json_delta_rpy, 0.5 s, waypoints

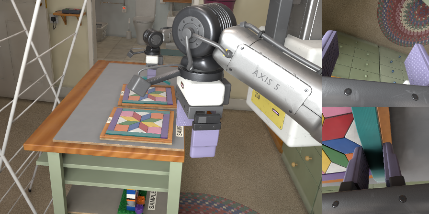R 360 -563 935, 0 0 -100, -15 -99 0, 23. L 419 368 1156, 0 0 -100, 0 -100 0, 94. Base. Camera 563 834 1419, -16 -90 -41, -99 16 5

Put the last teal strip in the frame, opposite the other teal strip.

{"right": {"position": {"x": 0.6, "y": 0.9, "z": -22.1}, "rotation": {"roll": -0.1, "pitch": -0.1, "yaw": 0.3}, "grip": 0.22}, "left": {"position": {"x": 0.1, "y": -0.5, "z": -0.1}}, "base": {"forward": -0.1, "left": -0.6, "turn_left": 0.0}}
